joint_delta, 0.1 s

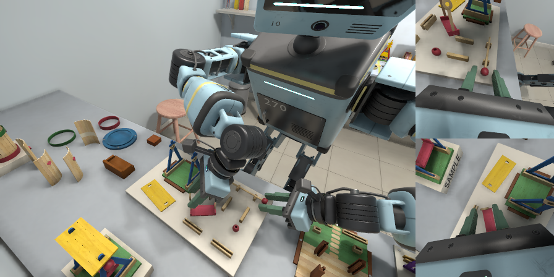R joints 131 0 -101 76 -105 96 119, 590 -7 890, 36 -35 -87, -69 -73 0, 34. L joints 110 65 -97 125 -69 30 -44, 433 127 833, 12 -81 -58, -99 -14 -1, 34. Torso joints 328. Base. Camera 784 217 1326, -57 -52 -64, -69 72 2

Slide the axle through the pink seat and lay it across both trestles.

R500500500500500500500474 L500500500500500500500479 B500500500
